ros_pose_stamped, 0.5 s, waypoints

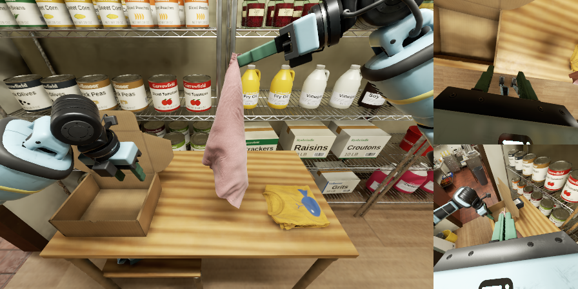R 498 -56 1381, 30 86 -42, 95 -32 0, 2. L 445 237 1099, 25 -7 -97, -6 -100 5, 50. Base. Head 0 36. Camera 125 0 1441, 81 0 -59, 0 -100 0
right_pose: {position: {x: 0.4976, y: -0.0562, z: 1.3814}, orientation: {x: -0.685, y: -0.489, z: -0.440, w: 0.314}}
right_gripper: {position: 0.0020}
left_pose: {position: {x: 0.4453, y: 0.2369, z: 1.0990}, orientation: {x: 0.991, y: -0.024, z: 0.127, w: 0.030}}
left_gripper: {position: 0.0497}
base: {forward: 0.0000, left: 0.0000, turn_left: 0.000}
head: {pan: 0.001, tilt: 0.629}

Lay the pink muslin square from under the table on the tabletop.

right_pose: {position: {x: 0.4977, y: -0.0560, z: 1.3810}, orientation: {x: -0.685, y: -0.489, z: -0.440, w: 0.314}}
right_gripper: {position: 0.0006}
left_pose: {position: {x: 0.4706, y: 0.1960, z: 1.0868}, orientation: {x: 0.922, y: -0.196, z: 0.283, w: 0.176}}
left_gripper: {position: 0.0467}
base: {forward: -0.0001, left: 0.0001, turn_left: 0.000}
head: {pan: 0.001, tilt: 0.631}
